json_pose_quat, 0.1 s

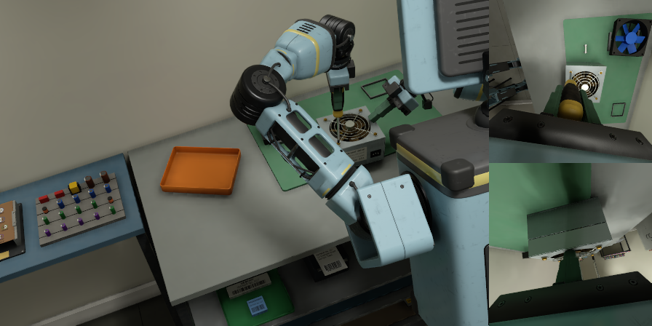R 552 21 113, 3 80 -60, -100 3 0, 0. L 499 155 266, 1 0 -100, 97 -23 1, 31. Base. Camera -572 575 1235, 69 -10 -71, -26 -96 -13
{"right": {"position": [0.552, 0.021, 0.113], "rotation": [0.323, -0.622, 0.641, 0.313], "gripper": 0.000}, "left": {"position": [0.499, 0.155, 0.266], "rotation": [0.004, 0.783, 0.622, 0.001], "gripper": 0.031}, "base": [0.000, 0.000, 0.000]}

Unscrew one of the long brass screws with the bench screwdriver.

{"right": {"position": [0.552, 0.021, 0.105], "rotation": [0.316, -0.624, 0.644, 0.310]}, "left": {"position": [0.500, 0.155, 0.269], "rotation": [0.002, 0.821, 0.571, -0.001], "gripper": 0.000}}
